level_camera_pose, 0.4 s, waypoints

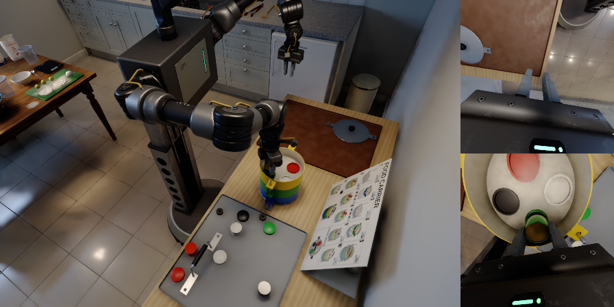R 97 836 659, 0 100 0, 28 0 -96, 43. L 235 721 1150, 0 100 0, -83 0 55, 22. Base. Camera 1013, -5 75 66, 100 7 0
R524709415500600500528500404043 L559680538500600500417500555022 B500500500

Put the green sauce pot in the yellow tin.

R524714415500600500529500404033
